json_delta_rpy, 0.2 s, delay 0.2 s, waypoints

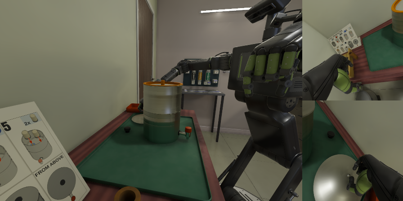R 541 -381 57, 0 0 -100, 100 -7 0, 11, tips 17 28 106, 17 65 108, 6 43 74, -10 40 66, -21 39 60. L 444 295 316, 0 0 -100, -98 18 0, 40, tips 15 -9 124, 14 -85 126, 6 -43 74, -10 -40 66, -21 -39 60. Base. Camera 766 503 359, -28 -93 -23, -96 28 1

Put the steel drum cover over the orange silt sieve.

{"right": {"position": {"x": 0.4, "y": 0.6, "z": -16.0}, "grip": 0.00, "thumb": {"thumb_x": 1.4, "thumb_y": 9.6, "thumb_z": -3.5}, "index": {"index_x": 1.5, "index_y": -8.6, "index_z": -4.0}, "middle": {"middle_x": -0.2, "middle_y": -0.1, "middle_z": -3.5}, "ring": {"ring_x": -0.2, "ring_y": 0.0, "ring_z": -3.4}, "little": {"little_x": 1.0, "little_y": 0.0, "little_z": -3.0}}, "left": {"position": {"x": 0.2, "y": 0.6, "z": -0.3}, "thumb": {"thumb_x": 0.8, "thumb_y": -0.1, "thumb_z": 0.0}, "index": {"index_x": 0.0, "index_y": -0.3, "index_z": -0.1}, "middle": {"middle_x": 0.0, "middle_y": 0.0, "middle_z": 0.1}, "ring": {"ring_x": 0.0, "ring_y": 0.1, "ring_z": 0.0}, "little": {"little_x": 0.7, "little_y": 0.0, "little_z": -0.7}}, "base": {"forward": 0.3, "left": 0.3, "turn_left": 0.0}}
